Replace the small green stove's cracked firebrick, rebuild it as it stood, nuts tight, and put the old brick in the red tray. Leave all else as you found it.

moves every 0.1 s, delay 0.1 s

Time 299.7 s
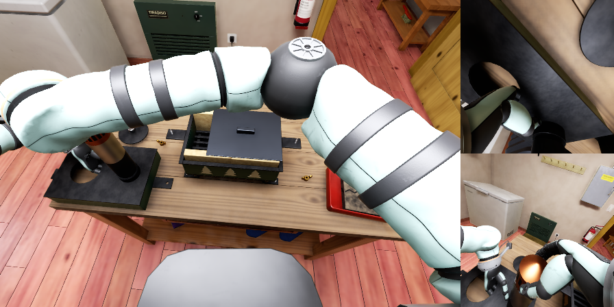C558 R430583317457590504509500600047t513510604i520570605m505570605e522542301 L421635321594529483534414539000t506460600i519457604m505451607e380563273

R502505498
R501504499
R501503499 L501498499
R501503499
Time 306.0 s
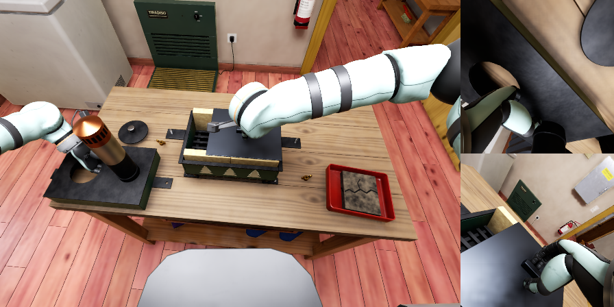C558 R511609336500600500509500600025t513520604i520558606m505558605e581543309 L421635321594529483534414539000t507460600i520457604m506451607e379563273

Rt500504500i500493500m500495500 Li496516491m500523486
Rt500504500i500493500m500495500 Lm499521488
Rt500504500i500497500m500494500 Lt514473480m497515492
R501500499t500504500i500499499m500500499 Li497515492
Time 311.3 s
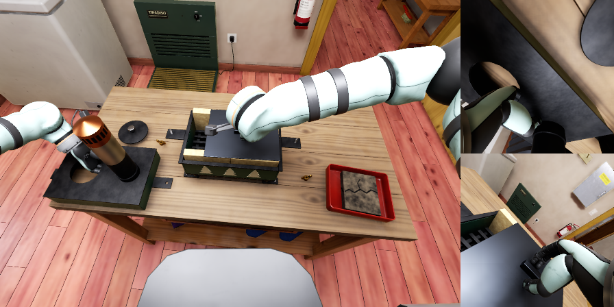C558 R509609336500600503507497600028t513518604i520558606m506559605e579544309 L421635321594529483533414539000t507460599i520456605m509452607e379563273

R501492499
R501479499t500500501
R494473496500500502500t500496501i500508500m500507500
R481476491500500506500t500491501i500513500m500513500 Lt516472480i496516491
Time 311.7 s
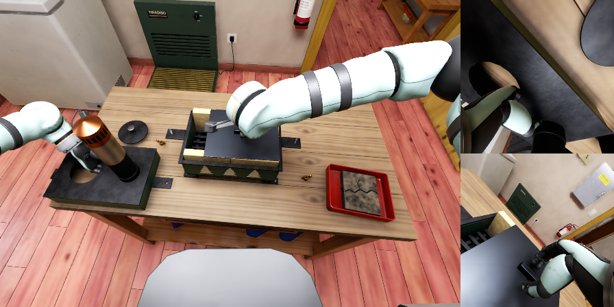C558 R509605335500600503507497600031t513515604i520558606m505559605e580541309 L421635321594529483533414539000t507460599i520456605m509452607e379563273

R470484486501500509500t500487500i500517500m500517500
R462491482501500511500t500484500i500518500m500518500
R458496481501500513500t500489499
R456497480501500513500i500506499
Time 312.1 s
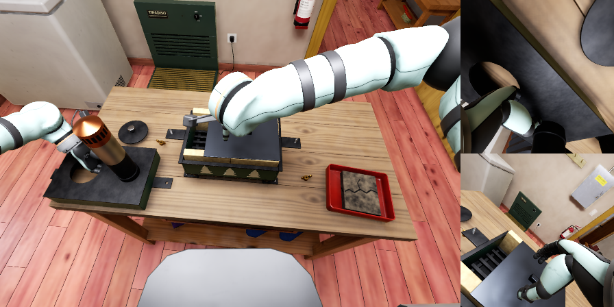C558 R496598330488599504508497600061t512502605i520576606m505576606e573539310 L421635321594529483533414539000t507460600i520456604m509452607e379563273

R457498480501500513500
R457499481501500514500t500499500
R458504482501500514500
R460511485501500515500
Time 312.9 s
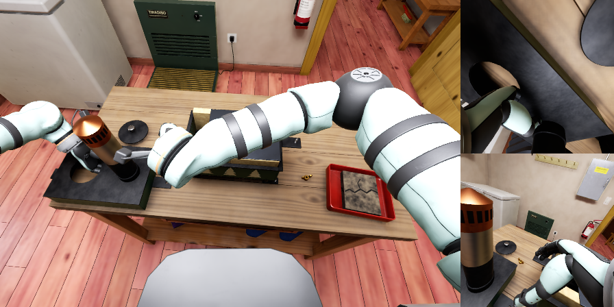C558 R458606317450586506508498600074t512496605i520582605m505583606e550562309 L421635321594529483534414539000t507460600i520456604m509452607e380563273

R474535497502500514500e491555472
R474535497502500513500e488540475
R476530498502500510500
R479522500501500505500
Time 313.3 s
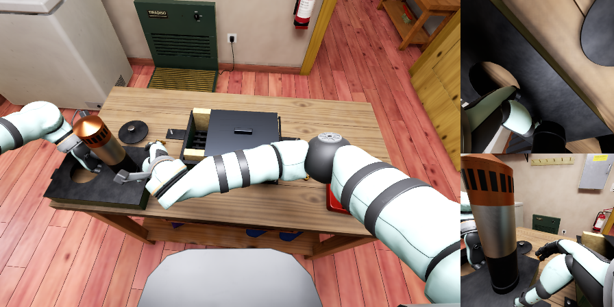C558 R443623316432573507509498600074t512496605i520582605m505583606e543587296 L421635321594529483534414539000t507460600i520456604m509452607e380563273

R482516501
R483513502
R485509502
R488506501e484496496
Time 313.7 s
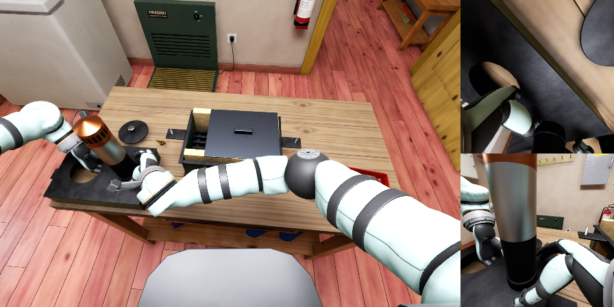C558 R435630316430571508509498600074t512496605i520582605m505583606e537588293 L421635321594529483534414539000t507460600i520456604m509452607e380563273

R493503500
R498500499
hold
hold
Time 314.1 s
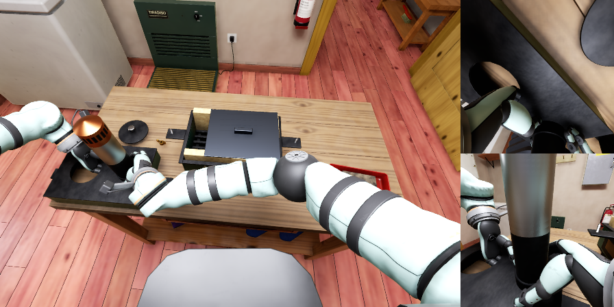C558 R431631317430571508509497600074t512496605i520582605m506583605e532587291 L421635321594529483534414539000t507460600i520456604m509452607e380563273

Rm499499500
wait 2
R501499499
Rt500503500i500497500m499497500
Rt500505500i500494500m499495500
hold
Rt500504500i500495500m500495500
Rt500504500i500494500m500495500
Rt500504500i500494500m500495500
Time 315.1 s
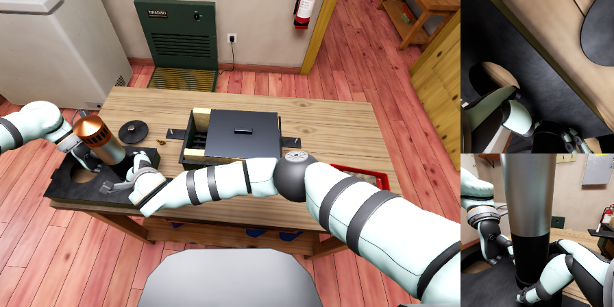C558 R431631317430571508509497600062t513502605i520575605m506579605e532587291 L421635321594529483534414539000t507460600i520456604m509452607e380563273

Rt500504500i500499500m499495500
R501498498t500504500m499495500
Rt500504500i500501500m499495500
Rt500504500m499495500
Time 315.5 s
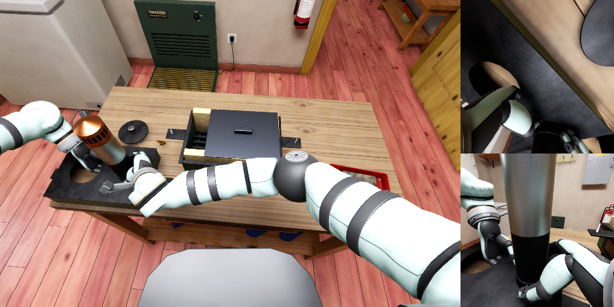C558 R431631317430571508509498600056t513507605i520576605m506575605e533588291 L421635321594529483534414539000t507460600i520456604m509452607e380563273

Rt501500500i500499500m499500500
Rt501510500i499493501m499495500
Rt501521497i499487500m499489499 Li496516492m495515493
Rt502530494i499483499m499484498
Lm497517491
Rt503530493i499482498m500484497 Lm502522487
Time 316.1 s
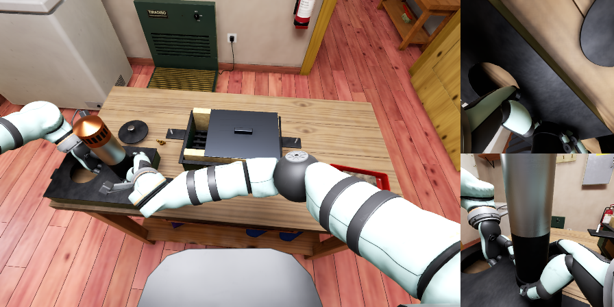C558 R431631316430571508509498600052t512509605i520574605m506573605e533587291 L421635321594529483533414539000t506461600i520457604m501450608e380563273

hold
Lm497517491
hold
hold
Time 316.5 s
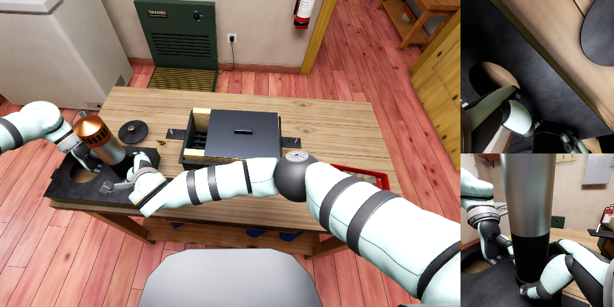C558 R431631317430571508509498600051t513509605i521574605m506573605e533587291 L421635321594529483534414539000t508461600i520457605m508451607e380563273

L501497499i496516491m496515492
L501496499501499500500
L501494500
R500497498 L501492499
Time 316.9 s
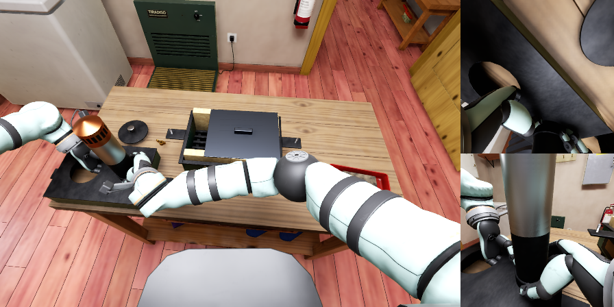C558 R431631316430571508509498600051t513509605i521573605m506573605e533587291 L421634321595528483532414539000t508459600i519455605m509451607e379563272

R501495498 L502490499500500501500
R501492498 L502488499t508479487i497517491m494523486
R501490498 L502485499
R502489498 L502484499
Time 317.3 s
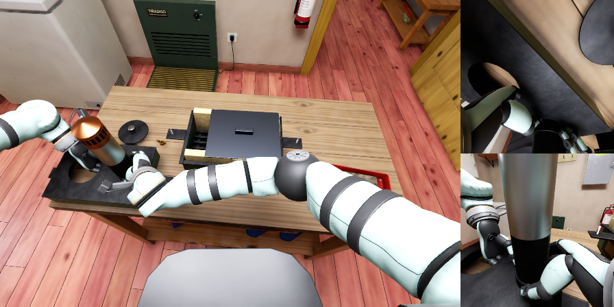C559 R431630316431572508509498600051t511509605i521573605m506573605e534587291 L421633320595527483531413539000t508458599i519454605m508449608e380562271

R502490498 L502485499
R501492498 L502488499
R501495499 L501490499
R501496499
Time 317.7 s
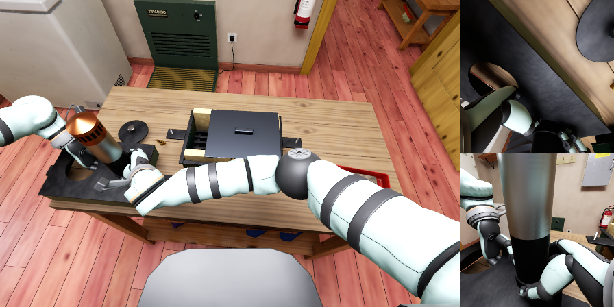C559 R431626316430571508509497600051t512509605i521573605m506573605e534587291 L421629321595527483532413539000t507458599i519454605m507449608e378560271

L502492498
Rt505531493i498484499 L502493498
hold
hold
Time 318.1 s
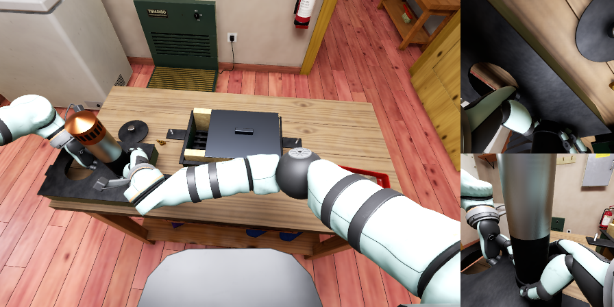C559 R431626316430571508509497600051t512509605i521573605m506573604e534587292 L421629321595527484532413539000t507458599i519454605m507449608e378560270

hold
R502493498500499501500 L502488498500499502500
R503486498500498501500e502491507 L503482497500498502500
R504479498500496500500e503482513 L504475496500496502500
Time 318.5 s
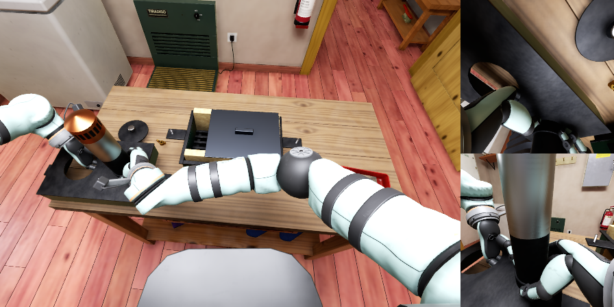C559 R432624316430571508508497600051t512509605i520573605m506573605e535586292 L422627320595527485531413539000t507458599i519454605m507449608e378559270

R505475499500494500500e506480515 L505470496500495502500
R505472499500494500500e507482513 L504467495500494501500
R505471498500494500500e507483512 L504467495500494501500
R504471498500493500500e507482512 L504467495500494501500
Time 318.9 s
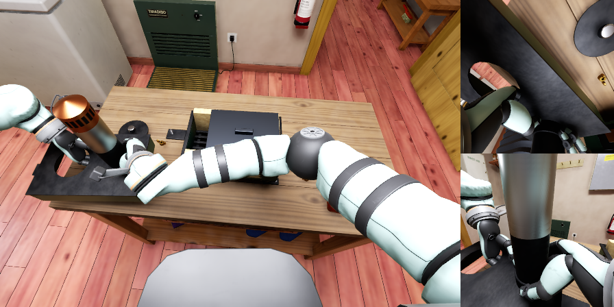C559 R433614316430571502500497600051t512508605i520573605m506572604e538579298 L423617320596527493528413541000t507458599i519454605m507449608e375552266

R504471498499493500500t506531493m498485498e506481511 L504467495500494501500
R504471499499494500500e506481510 L504467495500494501500
R504471499500494500500e506481509 L504467495500494501500
R505472498500494500500e506481509 L504468495500494502500
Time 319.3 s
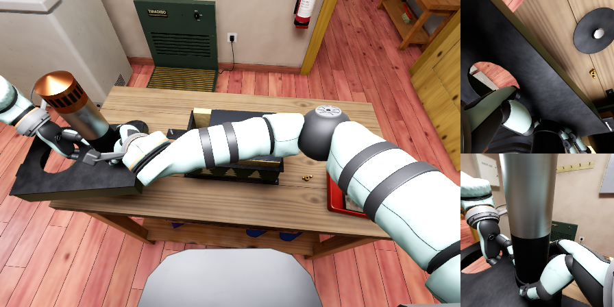C559 R435600316431572495489497599051t513508605i520573605m506572605e542569304 L424603318596527503523413543000t507458599i519454605m507449608e371542259

R505473498500494500500e506481508 L505469495500494502500
R505478499500495500500e505484506 L505473497499495501500
R505483499e504488504 L505478498
R504490499 L504486498500499501500
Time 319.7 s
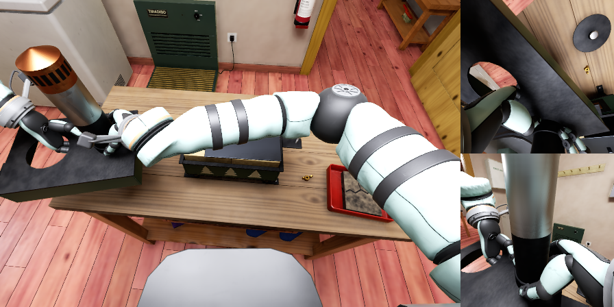C559 R436591316431572490482496598051t513508605i520573605m506572605e545562307 L426594318596527509520413545000t507458599i519454605m507449608e371537255

R502496498499500501500
R501498498
hold
hold
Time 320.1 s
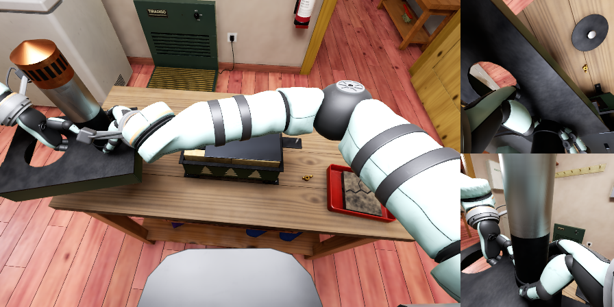C559 R437591316431571490482496598051t513508605i520573605m505572605e546562307 L426594318596527510520413544000t507458599i519454605m507449608e371536255

R508498499 L508493499
R516498500 L516493500
R523498501500501500500 L523493502499501502500
R527498502500502500500 L528493503499502502500
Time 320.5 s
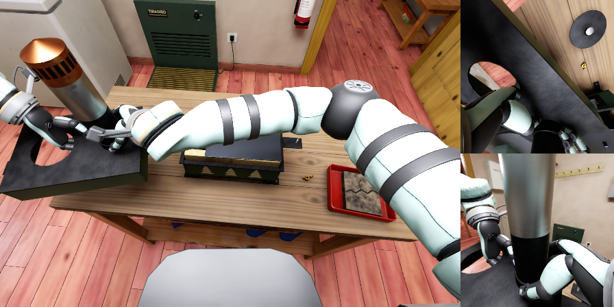C559 R442590317431571491482496598051t513508605i520573605m505572605e552563308 L432593319596527509520413544000t507458599i519454605m507449608e371538257

R529497502499503500500e522499502 L530493504500502502500
R529497502499503500500e523497502 L529492504500502502500
R528497502500503500500e524499500 L529492504500503501500
R529497502500503500500e524500499 L529493504500503501500
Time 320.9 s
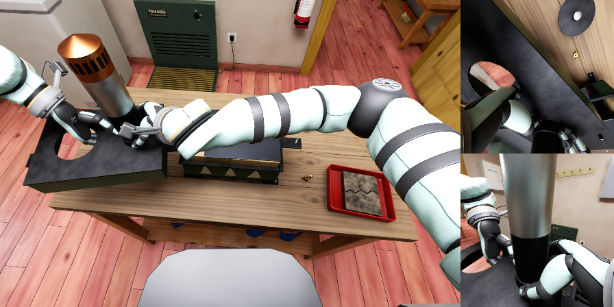C559 R454590319430571494487496599051t513508605i520573605m505572605e562563308 L444593321596527505522413543000t507458599i519454605m507449608e374541265

R529498502500503500500e525499499 L529493504500502502500
R529498502 L529493504500502502500
R529497503499502500500 L529492504500502502500
R528497503499503500500 L529492504500502502500
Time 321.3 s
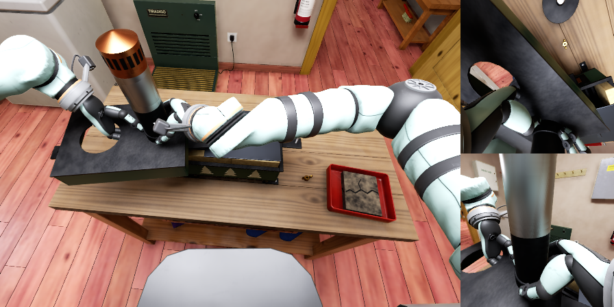C559 R467589321430571496490495599051t513508605i520573605m505572605e574562307 L456592324596527501524412542000t507458599i519454605m507449608e378544273

R528498503500503500500 L529493505500502501500
R528498504500503500500 L529494506500503501500
R528499504499504500500t504531493m500486498e524495493 L529494506499503502500
R528499505499504500500e524494493 L528494506499503502500
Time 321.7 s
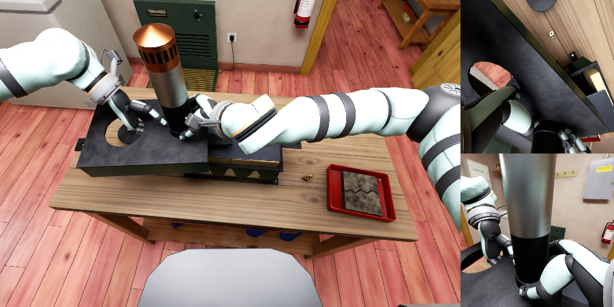C559 R477589324430571500494495600051t513508605i520573605m505572605e582562305 L467592327596527497526412541000t507458599i519454605m507449608e382546280

R528499505499503500500e524495491 L528494507500502502500
R527499505499503500500e524496490 L528494507500502502500
R527498505499503500500e523495489 L528493507500503501500
R527499505499503500500e523495489 L529495506500503501500
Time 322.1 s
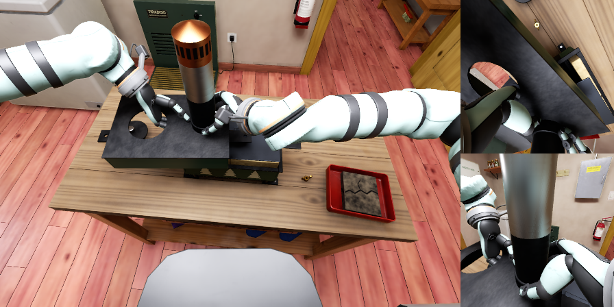C559 R491589327430572503500496600051t512508605i520573605m506572605e596559300 L480592331596527492528413540000t507458599i519454605m507449608e393549291

R528499505500503500500e523495488 L529495506500503502500
R528499505500503500500e522494487 L528494507500503502500
R527499505499504501500e521493486 L528494507500503502500
R526499505499504501500 L528494507500502502500
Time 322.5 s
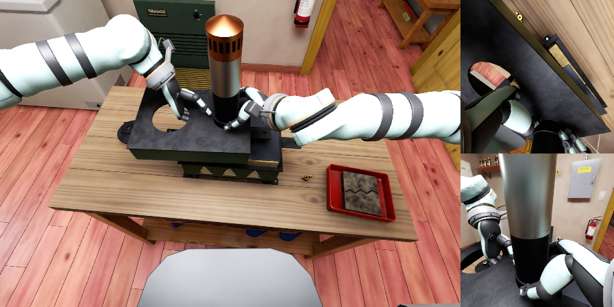C559 R501589330430572506504496600051t512508605i520573605m506572605e603557295 L491592334595527487530413538000t507458599i519454605m507449608e401550297

R525499504 L526494505500502501500
R524499503499502500500 L524494504500502501500
R520499501 L520495502
R516500499 L516495500
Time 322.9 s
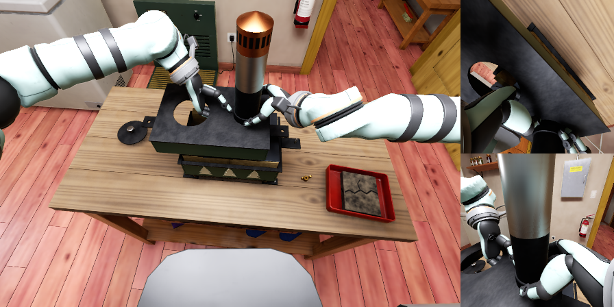C559 R512589333430571508509497600051t512508605i520573605m506572605e612554288 L502592338595527484531413537000t507458599i519454605m507449608e412551303

R512502499499499499500 L512497498499499501500
R509504498 L509500498
R505506498 L505502498
R501507498 L501503498499499501500
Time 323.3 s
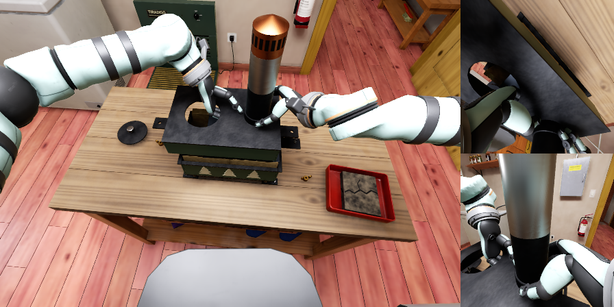C559 R518592333431572508508497600051t512508605i520573605m506572605e616553284 L508595338595526484531413538000t507458599i519454605m507449608e417553305

R499505498499500499500 L499500498
L499496498500500501500
hold
hold
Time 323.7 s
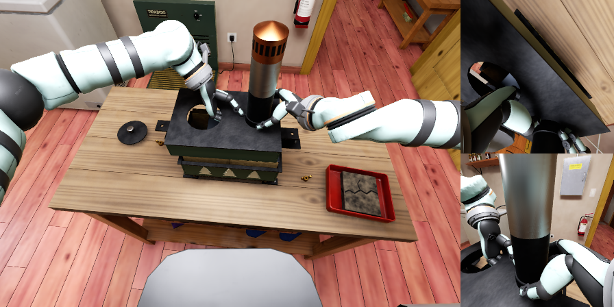C559 R518593333431572507508497600051t512508605i520573605m506572605e616554283 L508596338595526484530413539000t507458599i519454605m507449608e418555304

hold
R498500497499500500500 L499496497499500501500
R498501498498501499500 L498497497498500500500
R498502498 L498498498
R498502498498500499500 L499498498499500501500
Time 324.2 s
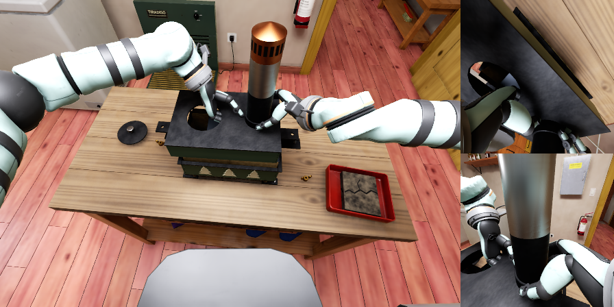C559 R518594333432573507508498600051t512508605i520573605m506572605e616554284 L508597338596524484529413540000t507458599i519454605m507449608e418555304

R498502497 L499498497
R499502497 L499497497
L499497498500500503500
L499497498
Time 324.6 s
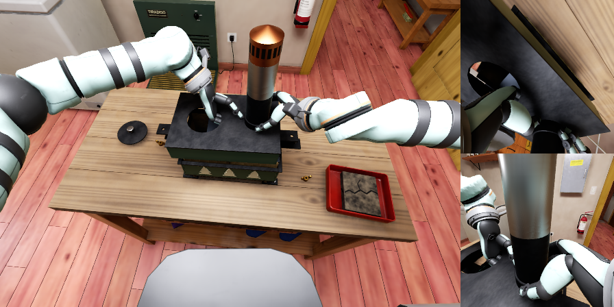C559 R518595333433574506508500600051t512509605i520573605m506572605e616554284 L508599338596524483529413541000t507458599i519454605m507449608e418556304

L498499498500500503500
L498500498
hold
hold
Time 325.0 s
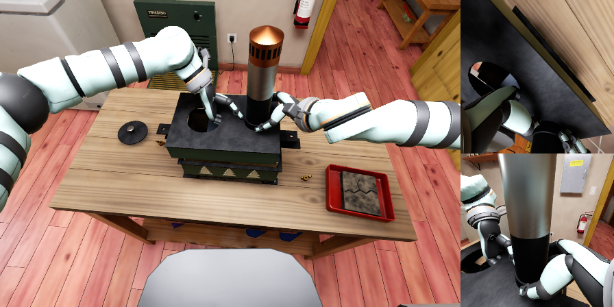C558 R518595334433574506508499600051t513509605i520573605m506572605e615555285 L507599338595525483530414541000t506459600i518455604m507451607e418556305

Li498515492m497521487
hold
hold
R499499499 L499496499500500500500
Lt511477486i498514493m497521488
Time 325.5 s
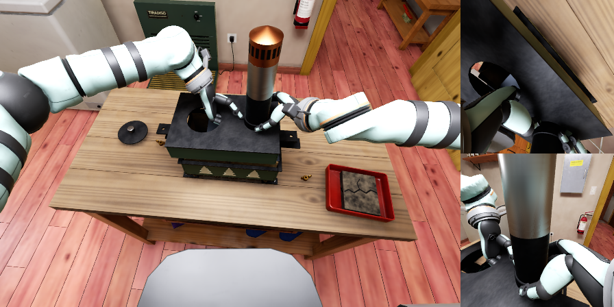C558 R517595334433574506508499600051t513508605i520573605m506572605e615555286 L507599338595526483531414541000t506460600i518456604m506451607e419556306

hold
hold
L499496499500500500500
hold
hold
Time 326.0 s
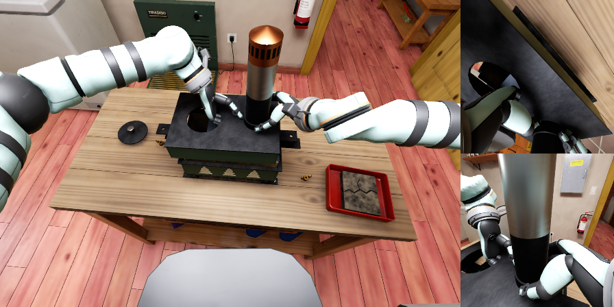C558 R517595334433574506508499600051t513508605i520573605m506572605e615555285 L507599338595525483530414541000t506460600i520456604m507451607e419556305

hold
L500499498t508483491i498511495m497516492
Lt502495498i499503499m499505498
Lt500501500i499499500m500499500
Lt500501500i499498500m501499500
Lt501501500i500498500m500498500
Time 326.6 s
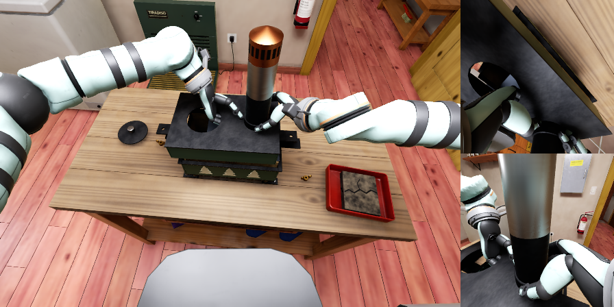C558 R517595334433574506508499600051t513508605i520573605m506572605e615555285 L507599338595525483530414541000t505461600i520455605m507449608e419557305

Lt501502500i500498500m500498499
Lt502508501i500493500m499493498
Lt505513503i500492500
Lt507516504i500494500m498497498
Lt508516504m499501499
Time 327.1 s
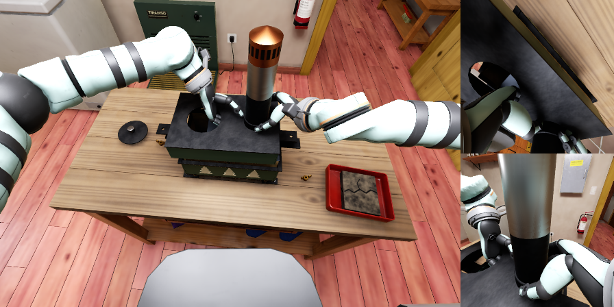C558 R517595334433574506508499600051t513508605i520573605m506572605e615555286 L507599338595526483531414541011t509468601i520447605m507443606e419556306

L500499499501500500500t507515504i500499501
L498500499505502500500t505512502m500502500
L495501498508503499500t502507501
L493500497510503498500t498496500
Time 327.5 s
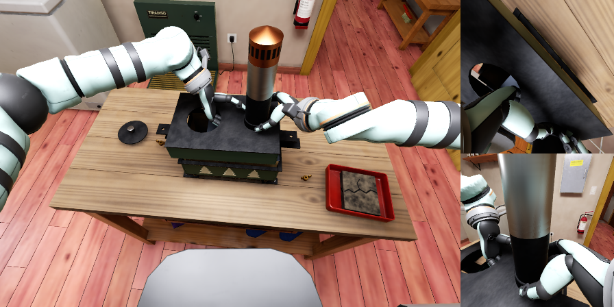C558 R517595334433574506508500600051t513508605i520573605m506572605e615555286 L507600338595526483531413538026t516483605i520445605m506444605e418556305

L491498497512503499500t496492500
L491498496513502500500t496492499
L491498496514501502500
L491497496514500504500
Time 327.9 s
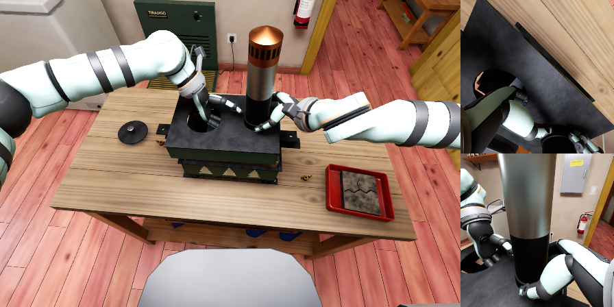C558 R517595334433574506508500600051t513508605i520573605m506572605e615555286 L503600337594529484531407518020t513478605i520445606m506445605e410556302

L491497496513501507500t500499500
L491497496512501510500
L492498497511500512500
L495497498507501514500
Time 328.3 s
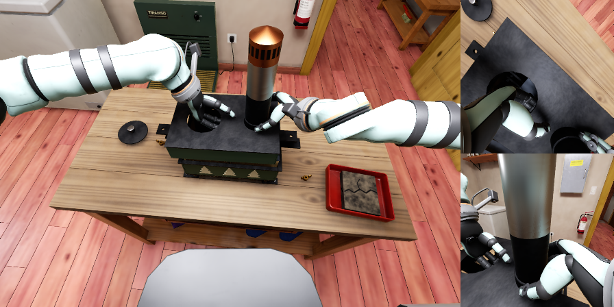C558 R517595334433574506508500600051t513508605i520573605m506572605e615555286 L499600336590542491543410499019t513476604i520445606m506445605e407549302

Rt505531493m498486498 L496497499503501514500e514474508
L498498500501500509500
hold
hold
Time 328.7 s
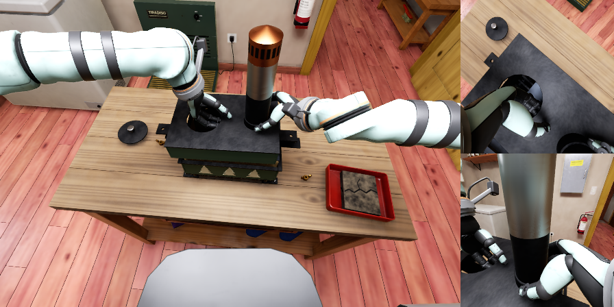C558 R517595334433574506508499600051t513508605i520573605m506572605e615555286 L497600336582556492556417495018t513476604i520445606m506445605e410542304

hold
hold
L500498498
Lt500498500i500504500m500502500
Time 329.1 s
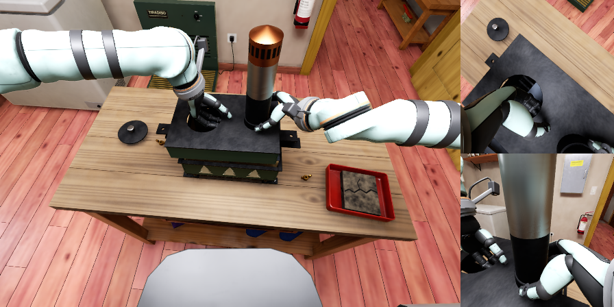C558 R517595334433574506508499600051t513508605i520573605m506572605e615555286 L497600336582557492556418495018t513476604i520445606m506445605e411542304

Lt500495500i500506500m500505500
L500499499i500506500
Lt500495500i500506500m500505500
Lt500496500i500506500m500505500
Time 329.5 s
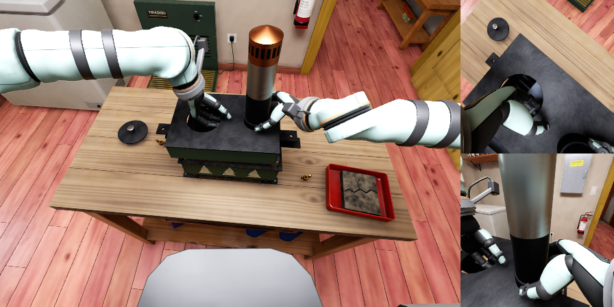C558 R517595334433574506508499600051t513508605i520573605m506572605e615555286 L497600336582557492556418495010t513473604i520450606m506449605e411542304

Lt500496500i500507499m500505500
Lt500501500i500502499m500505500
Lm500505500
Lt501485495i498509497m499505497
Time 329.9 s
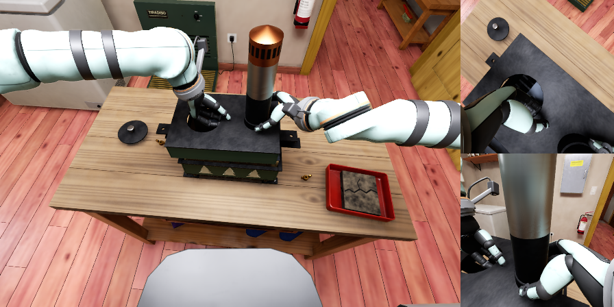C558 R517595334433574506508499600051t513508605i520572605m506572605e615555286 L497600336582557492556418495005t513471605i521454606m506454606e411542304

Lt503471487i496516494m499510493
Lt505463479i494520490m498515489
Lt505466480i493520490
hold
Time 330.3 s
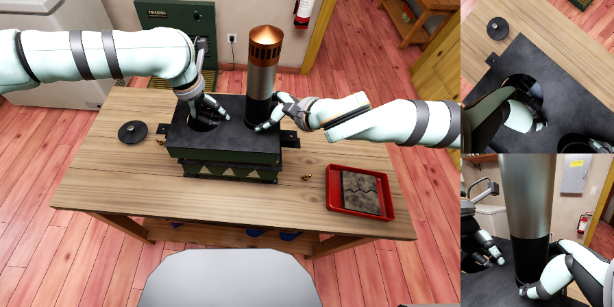C558 R517595334433574506508499600051t513508605i520573605m506572605e615555286 L497600336582556492556417495000t513468604i522455606m506456605e410542304

hold
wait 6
L500497499
R501498500500500501500 L501496499e503492501
L501494499501500502500e506488502
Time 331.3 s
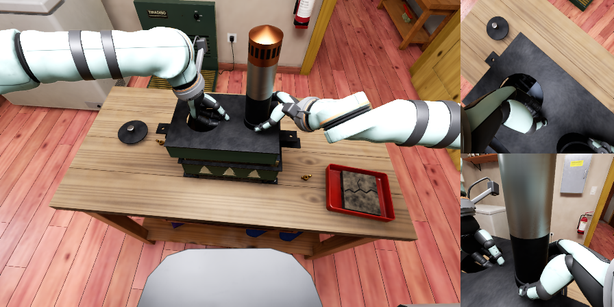C558 R517595334433574506508499600051t513508605i520572606m506572605e615555286 L497600336583556492556417495000t513467604i521455606m506455605e410542303

R501497499499501501500 L501492498e504488501
R501496499499501501500 L501490498501500502500t504470483i493522489m498517489
R500495498 L501490498
R500495498500500501500 L500489497500501502500t504474485i492525487m498520487
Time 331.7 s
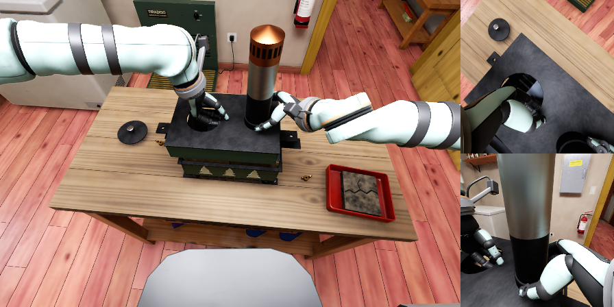C559 R518595333432573506508499600051t512508605i520572606m505572605e616555284 L498598335582557493557418495000t513463602i521452607m506453606e411538303

R499495498 L500491497e504492501
R499496498500500501500 L500492498501500501500t504473483i494523489m498518489e504492501
hold
hold
